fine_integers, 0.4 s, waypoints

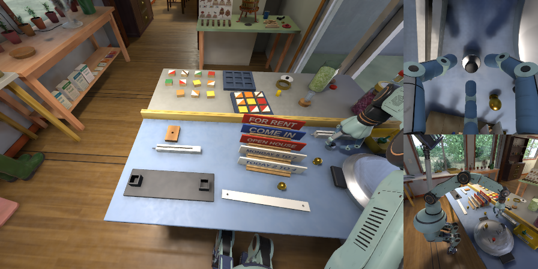R 561 -262 46, 0 1 -100, -100 6 0, 45, tips 0 -30 147, 26 15 147, -26 15 147. Base. Head 15 54. Camera 54 229 604, 57 15 -81, 26 -97 0
56113,-26211,4599,-21539,22782,30,4471,0,-3035,14674,2623,1518,14659,-2627,1534,14653,0,0,0,2625,9428

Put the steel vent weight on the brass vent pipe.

56077,-26254,2029,-21437,22875,18,4302,0,-2974,14679,2558,1543,14664,-2511,1496,14665,4,-14,0,2622,9425
